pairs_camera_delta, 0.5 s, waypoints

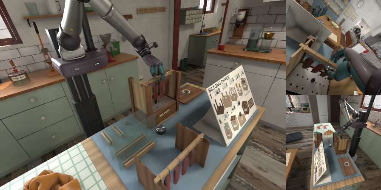R 85 -96 774, 16 91 38, 58 22 -78, 37, tips 15 20 124, 24 73 125, 6 72 125, -10 41 64, -22 39 58. Base. Camera 597, -8 -86 -51

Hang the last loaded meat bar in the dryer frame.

position x=+2 y=-3 z=-57 thumb thumb_x=+0 thumb_y=+0 thumb_z=+0 index index_x=+0 index_y=+0 index_z=+0 middle middle_x=+0 middle_y=+0 middle_z=+0 ring ring_x=+0 ring_y=+0 ring_z=+2 little little_x=+0 little_y=+0 little_z=+0 | base forward=+0 left=+0 turn_left=+0.0
